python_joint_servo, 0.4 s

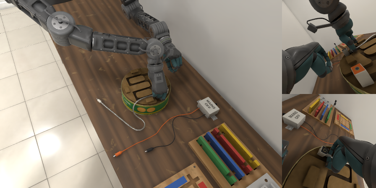R joints 69 -11 -83 42 40 -76 78, 636 88 72, -15 3 -99, 93 -34 -15, 1, tips 17 35 106, 19 56 107, 6 45 63, -10 43 56. L joints 1 17 -9 110 12 -36 5, 602 206 113, 55 -11 -83, -81 16 -56, 0, tips 17 -39 106, 19 -51 108, 6 -44 69, -10 -41 61. Torso joints 397. Base. Camera 1042 -338 826, -48 38 -79, 60 80 3
right.servo_j([1.205, -0.192, -1.451, 0.735, 0.693, -1.332, 1.369])
right.gripper.move(0.001)
right.move_thumb(0.017, 0.035, 0.106)
right.move_index(0.019, 0.056, 0.107)
right.move_middle(0.006, 0.045, 0.063)
right.move_ring(-0.010, 0.043, 0.056)
left.servo_j([0.023, 0.294, -0.160, 1.915, 0.216, -0.636, 0.096])
left.gripper.move(0.000)
left.move_thumb(0.017, -0.039, 0.106)
left.move_index(0.019, -0.051, 0.108)
left.move_middle(0.006, -0.044, 0.069)
left.move_ring(-0.010, -0.041, 0.061)
torso.move(0.397)
base.move(0.000, 0.000, 0.000)

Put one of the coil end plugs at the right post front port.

right.servo_j([1.209, -0.180, -1.445, 0.752, 0.697, -1.341, 1.363])
right.gripper.move(0.015)
right.move_thumb(0.017, 0.025, 0.107)
right.move_index(0.018, 0.068, 0.107)
right.move_middle(0.006, 0.044, 0.069)
right.move_ring(-0.010, 0.042, 0.061)
left.move_thumb(0.017, -0.041, 0.105)
left.move_index(0.019, -0.050, 0.107)
left.move_middle(0.006, -0.044, 0.068)
